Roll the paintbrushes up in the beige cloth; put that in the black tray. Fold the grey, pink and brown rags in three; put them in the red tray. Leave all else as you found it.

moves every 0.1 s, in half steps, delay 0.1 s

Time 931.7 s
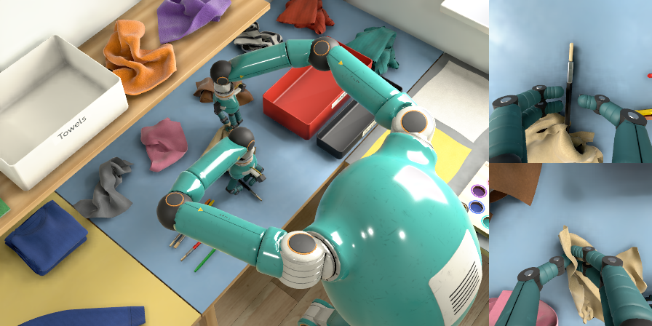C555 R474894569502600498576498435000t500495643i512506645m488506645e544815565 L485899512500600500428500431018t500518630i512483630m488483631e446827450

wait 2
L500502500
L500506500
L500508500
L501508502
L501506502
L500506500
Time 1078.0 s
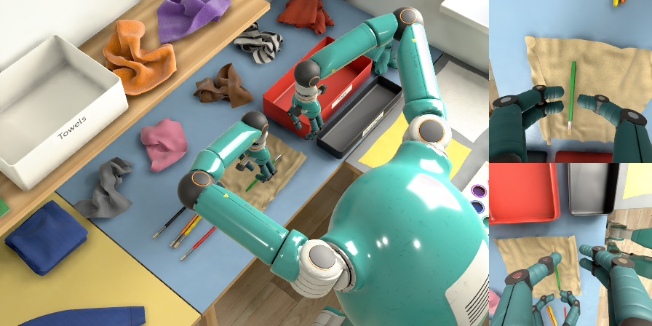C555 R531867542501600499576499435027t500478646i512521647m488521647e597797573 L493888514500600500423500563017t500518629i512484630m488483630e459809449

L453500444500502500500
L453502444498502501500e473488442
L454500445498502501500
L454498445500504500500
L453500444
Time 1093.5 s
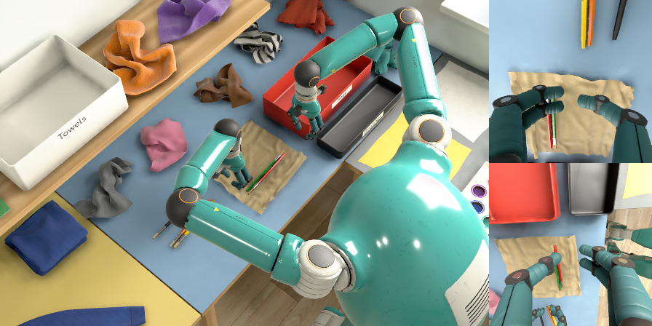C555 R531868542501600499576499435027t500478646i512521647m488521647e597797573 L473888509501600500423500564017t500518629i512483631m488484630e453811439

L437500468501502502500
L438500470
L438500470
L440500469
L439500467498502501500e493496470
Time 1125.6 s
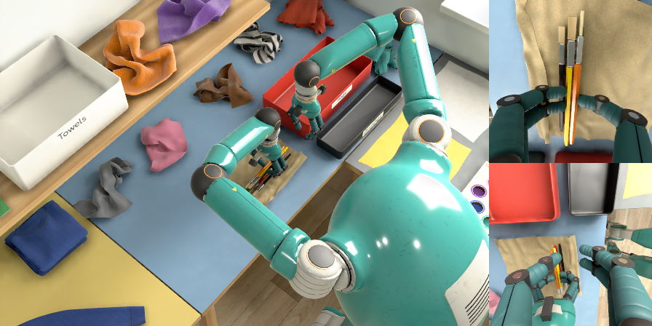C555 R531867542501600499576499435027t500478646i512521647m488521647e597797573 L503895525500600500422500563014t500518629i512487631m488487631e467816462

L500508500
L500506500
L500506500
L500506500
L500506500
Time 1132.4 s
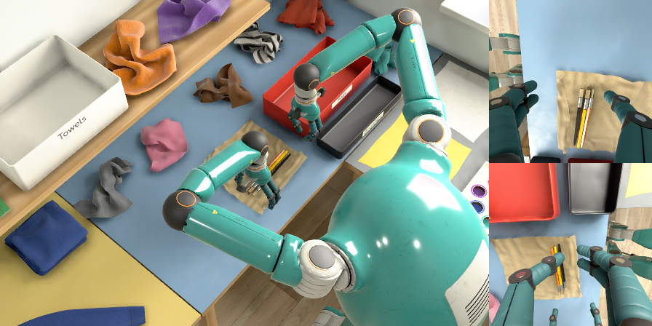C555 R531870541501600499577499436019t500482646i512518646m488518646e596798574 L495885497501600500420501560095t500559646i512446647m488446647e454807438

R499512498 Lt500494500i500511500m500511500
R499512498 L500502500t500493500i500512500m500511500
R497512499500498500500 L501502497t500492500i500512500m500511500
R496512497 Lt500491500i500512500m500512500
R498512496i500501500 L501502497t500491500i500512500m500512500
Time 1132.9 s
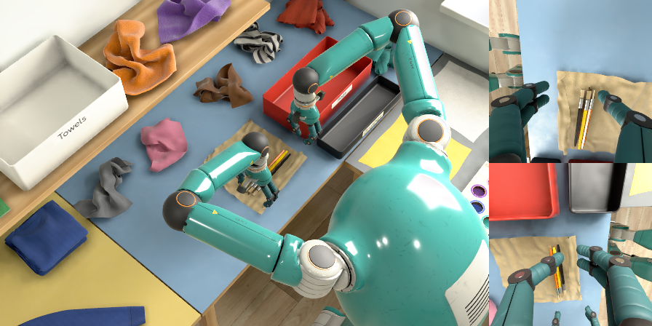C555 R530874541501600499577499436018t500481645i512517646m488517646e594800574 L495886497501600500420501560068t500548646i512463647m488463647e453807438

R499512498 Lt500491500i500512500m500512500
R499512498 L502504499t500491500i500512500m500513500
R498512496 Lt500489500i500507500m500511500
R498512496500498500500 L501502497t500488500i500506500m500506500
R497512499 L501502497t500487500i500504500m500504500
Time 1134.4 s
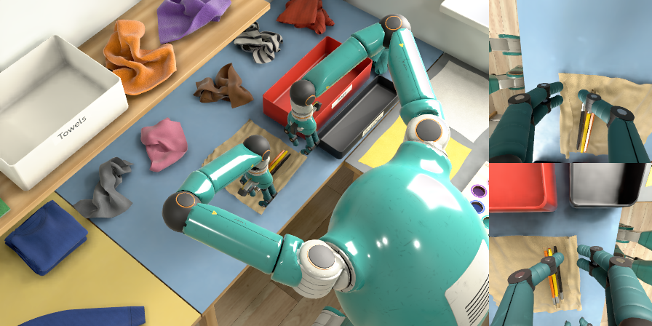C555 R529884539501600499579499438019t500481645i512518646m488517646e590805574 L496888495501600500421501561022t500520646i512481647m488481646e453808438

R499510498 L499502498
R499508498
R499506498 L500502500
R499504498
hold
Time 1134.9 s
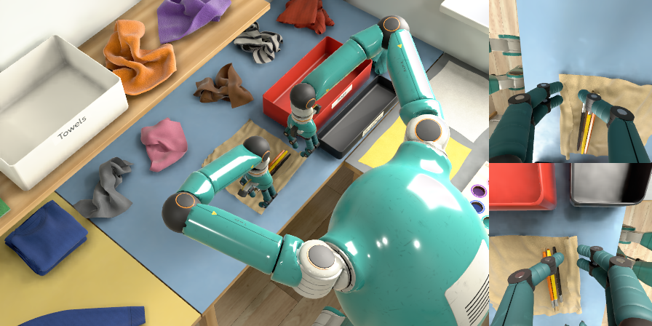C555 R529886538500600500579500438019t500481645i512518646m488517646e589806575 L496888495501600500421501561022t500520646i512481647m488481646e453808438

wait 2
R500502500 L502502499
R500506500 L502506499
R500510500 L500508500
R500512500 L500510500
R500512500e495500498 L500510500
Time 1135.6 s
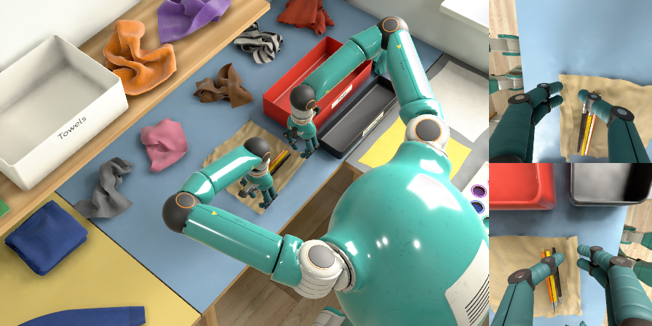C555 R529888538500600500579499438019t500481645i512518646m488517646e589807575 L496890495501600500421501561022t500520646i512481647m488481646e453809438

R500512500 L500510500
R500512500 L500510500
R500514500 L502512499500502500500
R500514500 L500512500
R500512500 L499510498
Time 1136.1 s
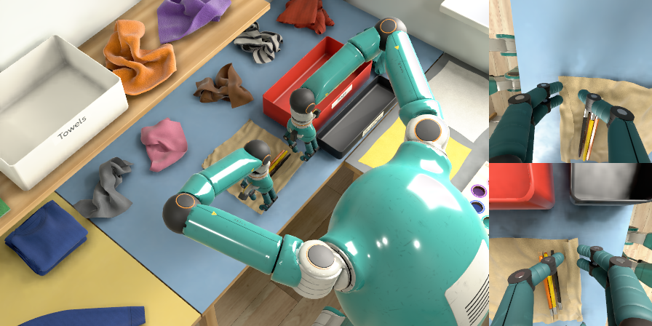C555 R529891538500600500579499438019t500481645i512518646m488517646e588808575 L496893495501600500421501562022t500520646i512481647m488481646e453811439

R500510500 L499508498
R500508500 L500506500
hold
hold
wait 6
R501504502 L499504498
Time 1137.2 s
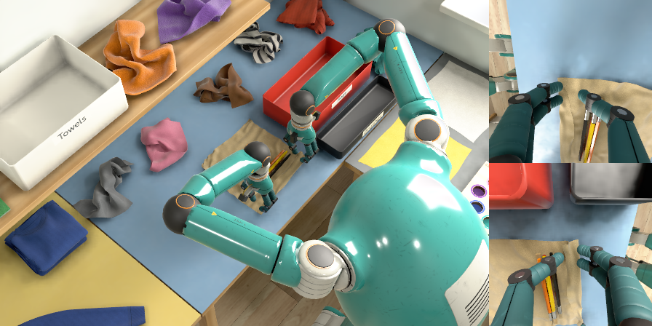C555 R529893538500600500579500438019t500481645i512518646m488517646e588809575 L496894495501600500421501562022t500520646i512481647m488481646e453812439

R503508501499498498500 L499506498
R504510503 L500508500
R504510503 L500508500500498500500
hold
R500502500
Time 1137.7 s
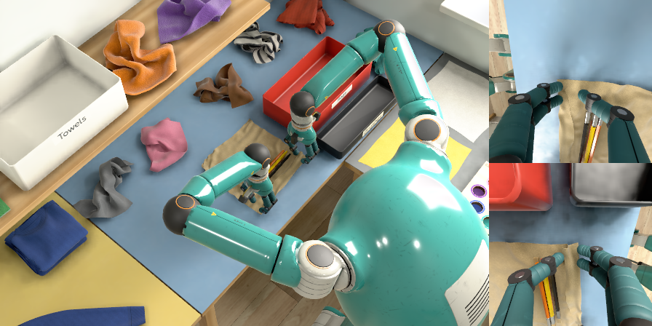C555 R529895539501600499579499439019t500481645i512518646m488517646e588810575 L496896495501600499421501561022t500520646i512481647m488481646e453813439

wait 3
R500502500 L500502500
R500504500 L500504500
R500506500 L500506500
R500506500 L501506502
R500506500501502502500 L501506502
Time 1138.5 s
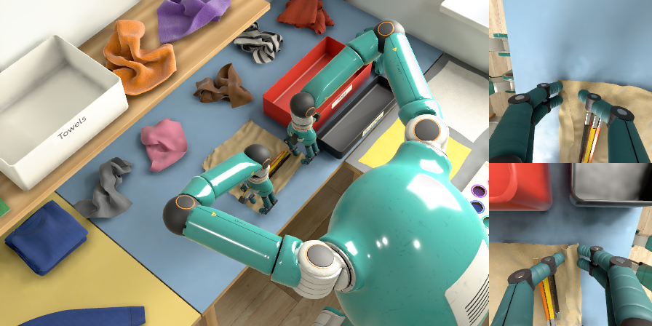C555 R529896539501600499579499439019t500481645i512518646m488517646e588810575 L496896495501600499421501561022t500520646i512481647m488481646e453813439

R500506500 L500506500
R502506499 L500506500
R500508500 L500506500
R500508500 L500506500499502498500
R500498500 L500500500500500500500
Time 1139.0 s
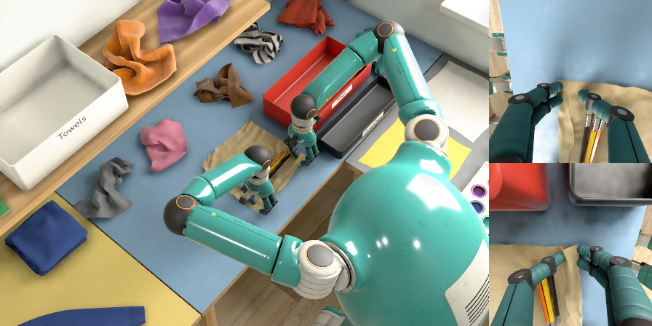C555 R529897539500600500579500438018t500482645i512518646m488517646e587811575 L496898495501600499421501561022t500520646i512481647m488481646e453814439

hold
hold
hold
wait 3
R500502500 L500502500500502500500
R500504500 L500504500
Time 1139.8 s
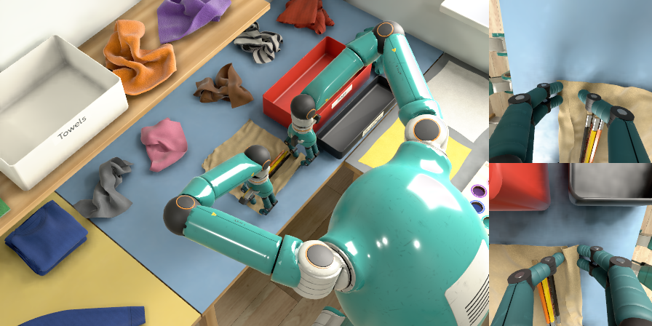C555 R529897539500600500579500438019t500482645i512518646m488517646e588811575 L496898495501600499421501561022t500520646i512481647m488481646e453814439

R500506500
R500506500 L498506501
R500506500
Rm500501500
Rt500499501
Ri500499500
hold
Li500501500
Rt500499500 Lt500499500
Rt500504499i500497499m500497499 Lt500495498i500503499m500503499
R500506500499500498500t500508497i500495498m500494498 L500504500499500498500t500492497i500505498m500506498
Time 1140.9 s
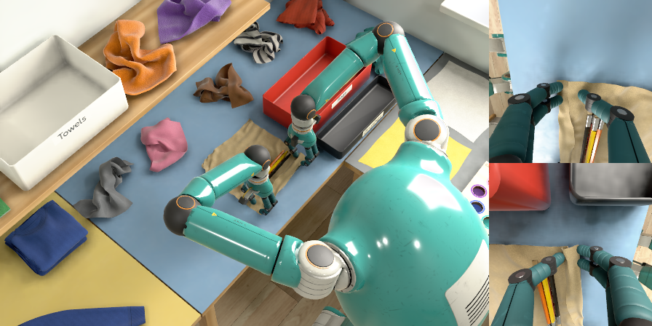C555 R529897539500600500579500438018t500482645i512517646m488518646e587811575 L496898495501600499421501562021t500520646i512481646m488481646e453814440

Rt500510497i500493498m500492498 L500504500t500490497i500507498m500508498
Rt500508497 L500504500i500506498
R502502499499500498500t500505498i500496499m500496499 L500504500t500495498i500505499m500505499
Rt500504499i500496499m500496499 Lt500496499i500504500m500504499
R500504500 Li500503500
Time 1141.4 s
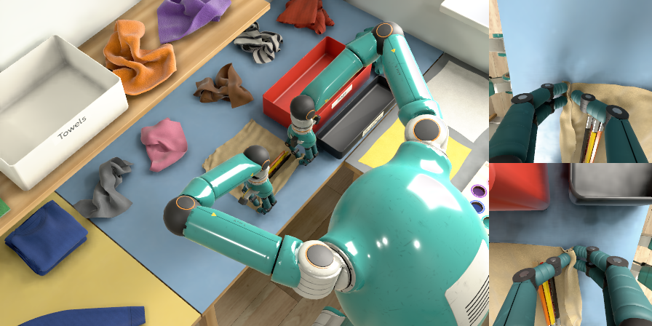C555 R529898538501600499579499438001t500492642i512511644m488510644e587812575 L496898495502600499421502562002t500509642i512489644m488489644e453815439

Ri500497500 L500504500499500498500t500497500i500503500m500503500
R500504500499500498500t500503500i500497500m500497500 L500506500i500503500
Lt500497499m500503500
R498506501i500497500m500497500 Li500503500
Rt500504499i500496499m500496499 Lt500497499m500503500
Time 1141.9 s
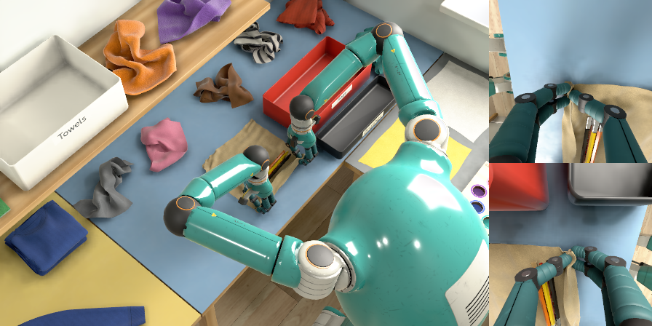C555 R529898538502600499579498438000t500494642i512509644m488509644e587812575 L496898495502600498421503562000t500507642i512492644m488492644e453815439

Lt500496499
R498504501
R500504500497500499500i500496499 L498504501499500498500i500503500
Lm500503499
R500506500t500504498 L498506501t500496498i500504499m500504499
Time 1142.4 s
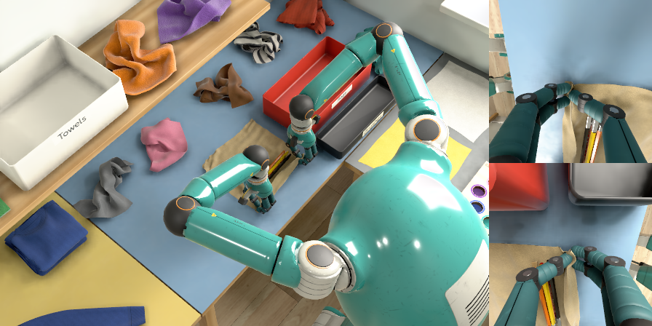C555 R529898538502600498579497438000t500494643i512508645m488508645e587812575 L496898495503600498421504562000t500506643i512492644m488492645e453815439

Rm500495499 Lt500495498
hold
R498504501i500496499 L498504501
hold
Ri500496499
hold
hold
hold
Rt500505498
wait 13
R498502501 L496502502
R498500501 L496500502
R496494502i500495498 L496494502i500504499
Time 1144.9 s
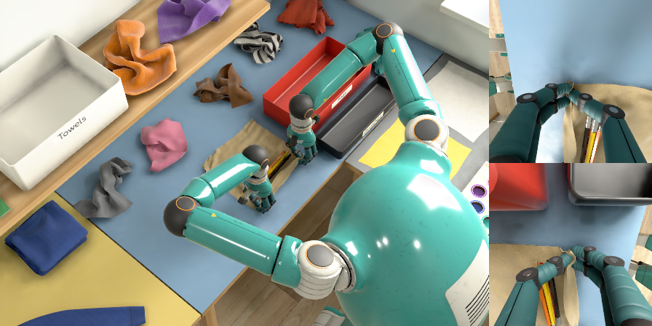C555 R529898538502600498579497438000t500494643i512508645m488508645e587812575 L496898495503600498421504562000t500506643i512493644m488493645e453815439

R496488502 L496490502
R496486502 L497488504m500504499
R496488502 L496488505498500501500t500495498
R495490503 L494488506
R495490503 L494488506i500504499m500504498
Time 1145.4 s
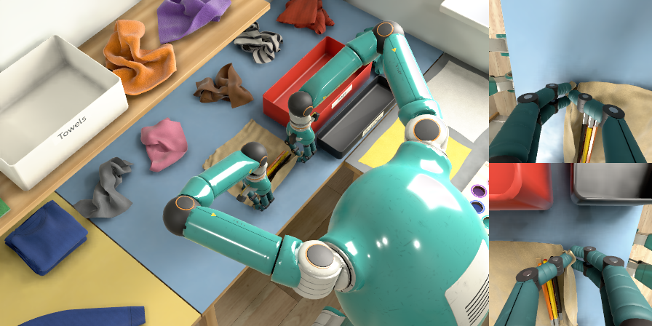C555 R528895539502600498579497438000t500494643i512508645m488507645e587810575 L495895496503600497421504562000t500506643i512493645m488493645e453813439

R495490503 L494488506
R494490506 L494490506
R494490506 L495490507t500494498
R495490503 L495490507
R495492503 L496492505m500505498
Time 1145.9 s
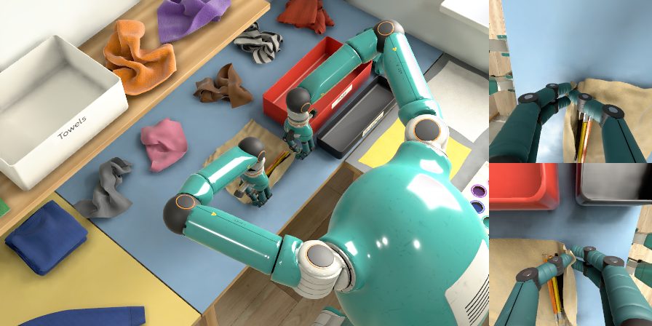C555 R527892540502600498579497438000t500494643i512508645m488507645e587809575 L493892498503600497421504562000t500506643i512493645m488494645e453812439

L495494503i500505498
R498498501
Lt500494497
hold
hold
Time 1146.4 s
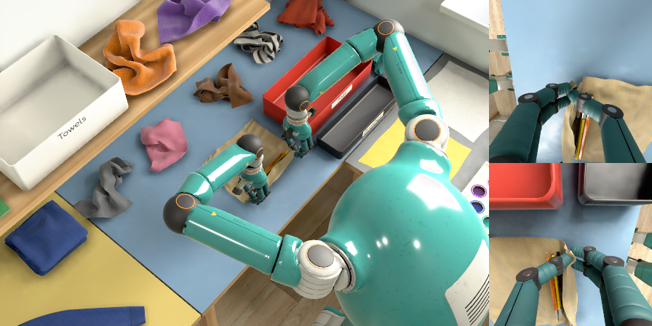C555 R526891540502600498579497438000t500494643i512508645m488507645e587809575 L493891498503600497421504562000t500505643i512493645m488493645e453812439

hold
hold
hold
hold
hold
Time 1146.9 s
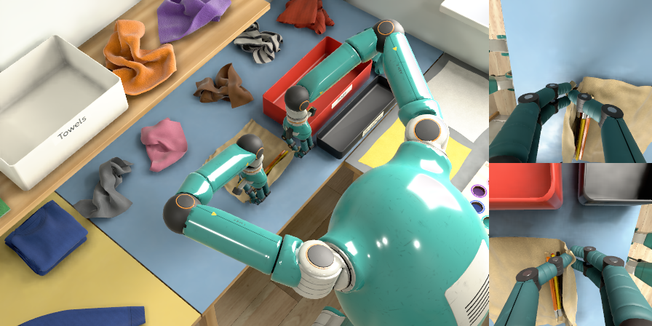C555 R526891540502600498579497438000t500494643i512508645m488507645e587809575 L493891498503600497421504562000t500505643i512493645m488493645e453812439

R499498503 L498498501
R496498505502502499500 L496496505
R492496507 L493494508
R490494508 L491494509
R489492508 L489494508
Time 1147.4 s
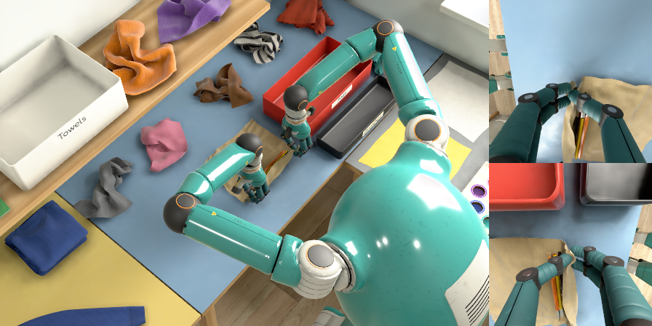C555 R525890542503600499578497438000t500494643i512508645m488507645e586809575 L491890500503600497421504562000t500505643i512493645m488493645e453811439

R489492508 L490494510
R489494508 L490494510
R490496510 L490496510
R491498509 L490498510503500501500
R491502509 L490502510
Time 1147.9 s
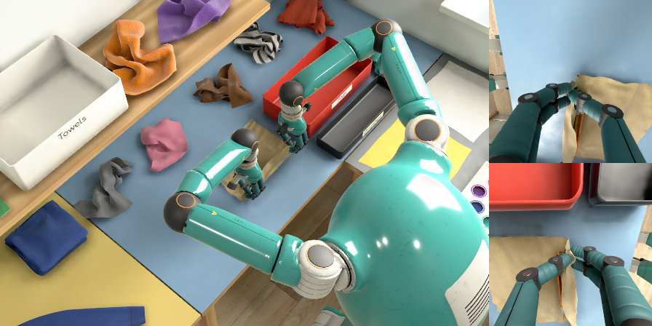C555 R522889544503600499578497438000t500494643i512508645m488507645e585809574 L488889502503600498421503562000t500505643i512493645m488493645e453811440

R489504508 L489504508
R489504508 L489504508
R491504509 L490504510
R491504509 L490504510
R492504507 L490504508
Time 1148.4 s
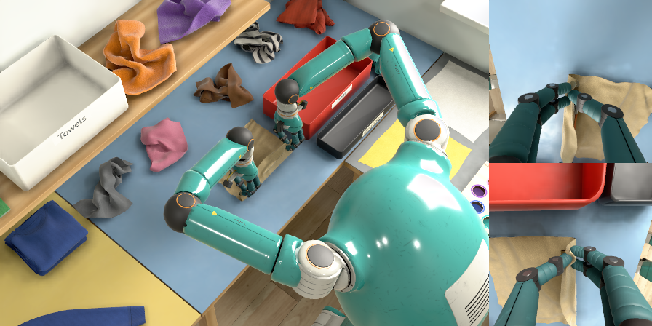C555 R520890547503600499578497438000t500494643i512508645m488507645e583810574 L486890505503600498421503562000t500505643i512493645m488493645e453812440

R494504506 L494502506
L497502504
hold
hold
hold
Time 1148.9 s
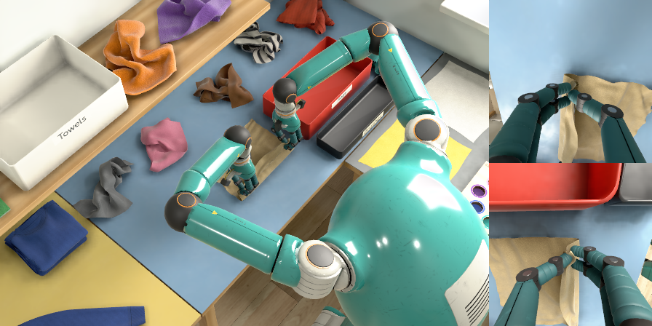C555 R519890548503600499578497438000t500494643i512508645m488507645e583810574 L484891506503600498421503562000t500505643i512493645m488493645e454813441

hold
hold
hold
hold
hold
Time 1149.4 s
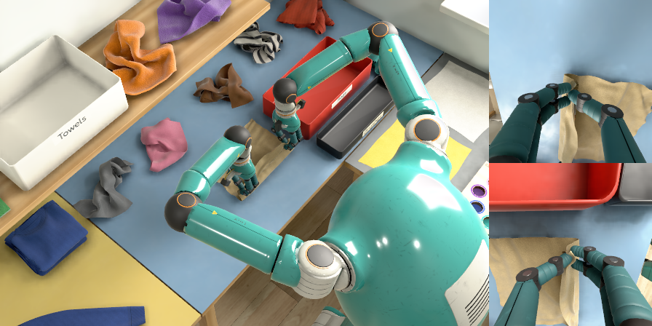C555 R519890547503600499578497438000t500494643i512508645m488507645e583810574 L484891506502600498421503562000t500505643i512493645m488493645e454813441

hold
hold
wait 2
R498500501 L498500501
R496500502 L496500502
R493502504 L493502504499502498500
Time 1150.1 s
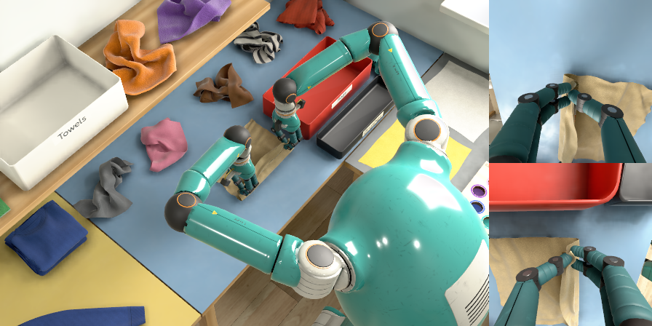C555 R518890548503600499578497438000t500494643i512508645m488507645e583810574 L484891506502600498421503562000t500505643i512493645m488493645e454813441

R492502507497500499500 L491502505
R492502507 L492502507
R492502507 L492502507
R492504507 L492504507
R493504508 L491504505
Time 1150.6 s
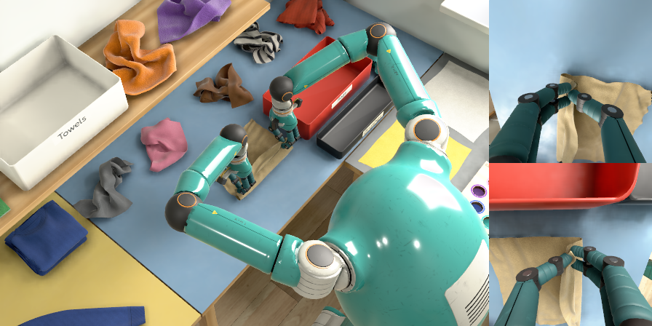C555 R516891549503600498578496438000t500494643i512508645m488507645e581811574 L482891508503600498422504562000t500505643i512493645m488493645e454814441

R493506508 L491506505
R492506507 L491506505
R494506506e495498498 L494506506
R494506506e495498498 L494506506
R496506505e497500499 L496504505e503496505
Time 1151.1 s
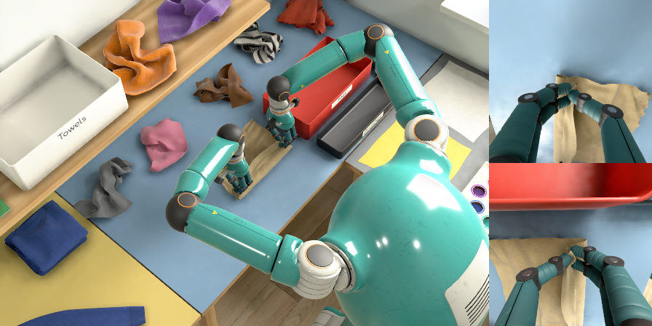C555 R514893551503600498578496438000t500494643i512508645m488507645e580812573 L480893509503600498422504562000t500505643i512493645m488493645e454816442

R496502505 L495502503
hold
hold
L500502500
R500500500
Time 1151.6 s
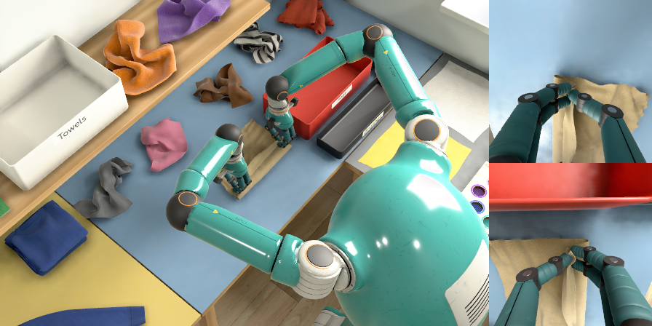C555 R514893552503600498578496438000t500494643i512508645m488507645e580812573 L479893509503600498422504563000t500505643i512493645m488493645e454815442

hold
hold
hold
hold
hold
